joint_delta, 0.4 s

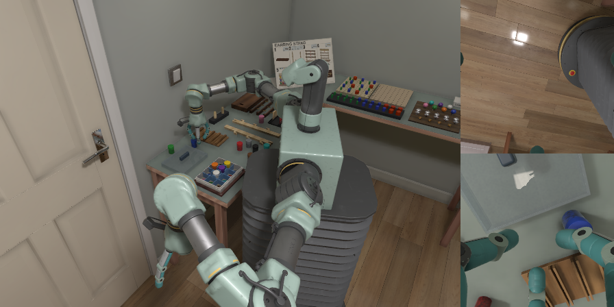R joints 85 62 -91 90 -124 102 -107, 498 -416 76, -1 1 -100, 23 -97 -1, 42, tips 0 -29 147, 25 14 146, -25 14 146. L joints 133 82 -105 126 -121 138 -75, 307 402 266, 0 0 -100, 35 -94 0, 142, tips 0 82 147, 71 -41 147, -71 -41 147. Torso joints 335. Base. Camera 107 862 966, 15 -79 -60, -99 -17 -2

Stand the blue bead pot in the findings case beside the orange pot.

R487456501360508477469501i500500500m500500500 L501501500501500501500500 B500500500
